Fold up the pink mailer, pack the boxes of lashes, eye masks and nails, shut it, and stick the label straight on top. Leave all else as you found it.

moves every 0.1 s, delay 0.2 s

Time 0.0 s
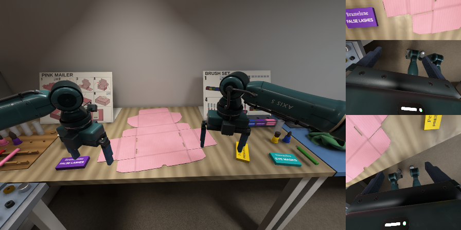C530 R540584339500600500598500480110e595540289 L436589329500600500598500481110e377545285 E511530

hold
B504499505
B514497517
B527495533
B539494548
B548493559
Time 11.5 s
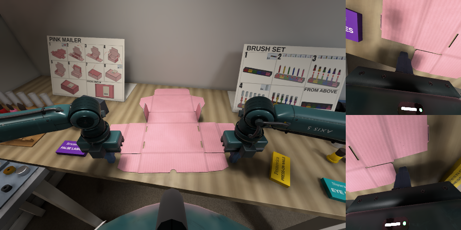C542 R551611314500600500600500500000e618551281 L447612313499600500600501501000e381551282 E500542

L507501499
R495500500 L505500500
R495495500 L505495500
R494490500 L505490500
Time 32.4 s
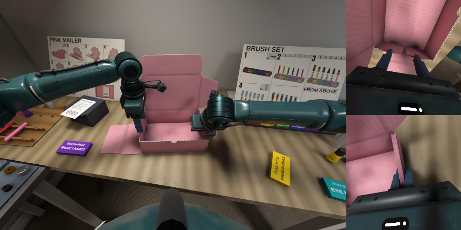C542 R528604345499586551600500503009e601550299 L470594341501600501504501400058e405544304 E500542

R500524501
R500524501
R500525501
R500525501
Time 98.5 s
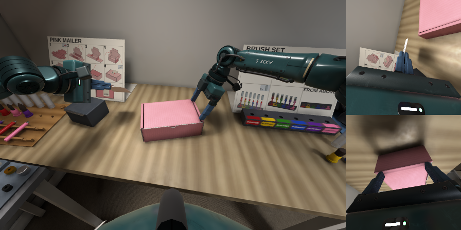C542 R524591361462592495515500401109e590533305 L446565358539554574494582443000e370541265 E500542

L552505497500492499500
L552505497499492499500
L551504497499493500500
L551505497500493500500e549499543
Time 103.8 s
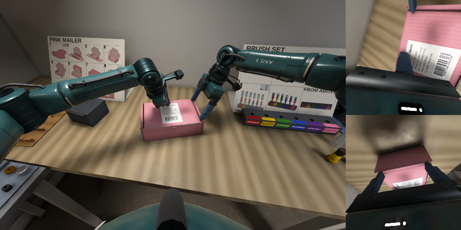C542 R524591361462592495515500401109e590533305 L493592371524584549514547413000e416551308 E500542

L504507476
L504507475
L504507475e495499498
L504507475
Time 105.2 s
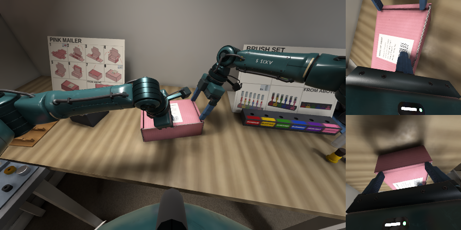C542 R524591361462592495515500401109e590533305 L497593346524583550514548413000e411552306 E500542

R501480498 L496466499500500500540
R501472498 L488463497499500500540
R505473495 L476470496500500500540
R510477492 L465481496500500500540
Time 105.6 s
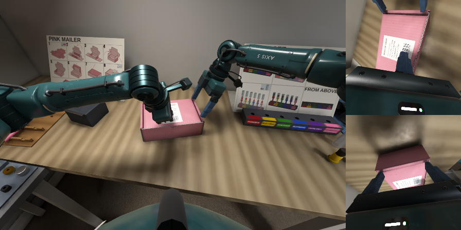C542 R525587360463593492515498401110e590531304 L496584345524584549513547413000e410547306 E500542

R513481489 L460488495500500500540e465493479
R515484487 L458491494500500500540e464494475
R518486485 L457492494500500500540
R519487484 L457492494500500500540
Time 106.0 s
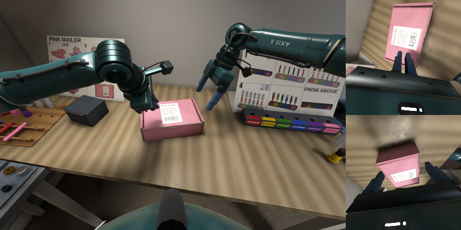C542 R529576357463593492515497401110e594526301 L482574343524584549514547413014e398542299 E500542

R518487485 L458493494499500501540
R516488486 L461493494499500501539
R510493491 L476496497
L492499499
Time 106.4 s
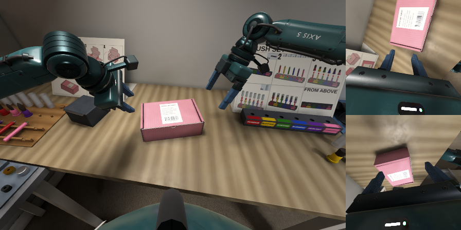C542 R537570350463593492515497401110e602524295 L463570340524584549513547413050e383542286 E500542

hold
hold
hold
hold
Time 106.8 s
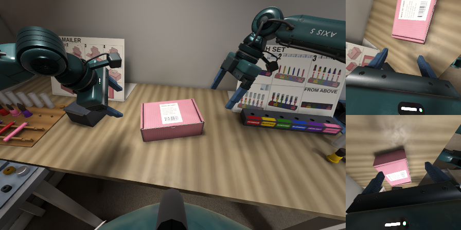C542 R539568347463593492515497401110e605523292 L457569339524584548513547413080e379541281 E500542

L500500499
hold
L500500499
hold
hold
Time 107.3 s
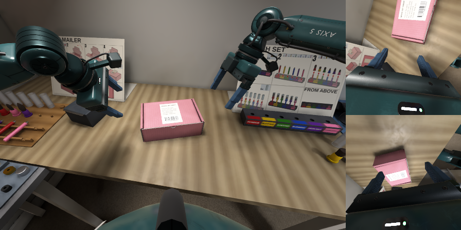C542 R539568347463593492515497401110e605523293 L457568339524584548513547413080e380541281 E500542

hold
hold
hold
hold
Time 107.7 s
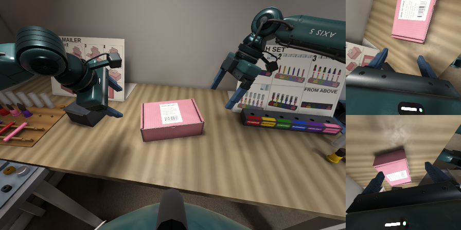C542 R539568347463593492515497401110e605523293 L457568339524584548513547413080e380541281 E500542

hold
hold
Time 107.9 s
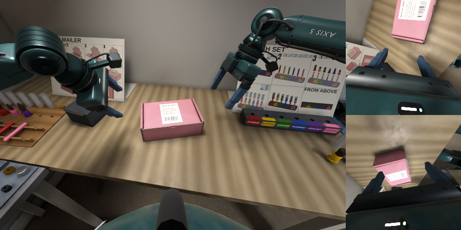C542 R539568347463593492515497401110e605523293 L457568339524584548513547413080e380541281 E500542

hold
hold
hold
hold
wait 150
done
